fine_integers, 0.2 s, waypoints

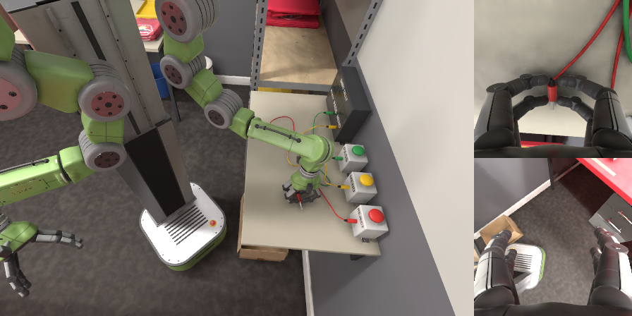R 193 -391 89, 59 14 -79, 15 -99 -7, 126, tips 18 -74 147, 18 74 147, -18 74 147, -18 -74 147. L 479 314 0, 11 -8 -99, 60 80 0, 12, tips 18 14 130, 18 -14 130, -18 -14 130, -18 14 130. Base. Camera 602 -109 776, -42 39 -82, 65 76 2
19267,-39110,8906,-28688,-1794,-9606,12610,1844,-7383,14668,1842,7365,14673,-1842,7365,14673,-1842,-7365,14673,47926,31371,3,9545,28564,-611,1177,1819,1392,13035,1842,-1385,13021,-1842,-1416,13045,-1842,1385,13045,0,0,0

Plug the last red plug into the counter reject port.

19296,-39094,8910,-28685,-1795,-9615,12610,1844,-7381,14669,1842,7362,14675,-1842,7362,14675,-1842,-7362,14674,47971,31371,35,9488,28565,-546,628,1819,922,13050,1842,-1278,13048,-1842,-1373,13078,-1842,1316,13049,-7,0,-1
